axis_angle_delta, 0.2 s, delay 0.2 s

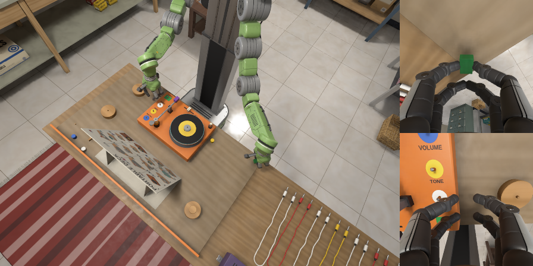R 481 -49 104, 0 0 -100, 1 -100 0, 23, tips 18 -20 147, 18 19 147, -18 20 146, -18 -19 147. L 385 627 54, -18 18 -97, -69 -73 -1, 16, tips 19 16 146, 18 -16 146, -18 -5 143, -18 5 143. Base. Camera 931 517 1114, -39 -20 -90, -62 78 10

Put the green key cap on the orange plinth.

right position: 0.0 0.0 0.0; gripper: 2.3; thumb: 0.0 0.0 0.0; index: 0.0 0.1 0.0; middle: 0.0 0.0 0.0; ring: 0.0 0.0 0.0
left position: 2.0 -1.1 2.6; rotation: -0.07 -0.01 -1.00 14.9; gripper: 0.1; thumb: 0.0 -2.0 -0.9; index: 0.0 2.8 -1.4; middle: 0.0 1.7 -1.0; ring: 0.0 -1.6 -0.9
base: 0.0 0.0 0.0
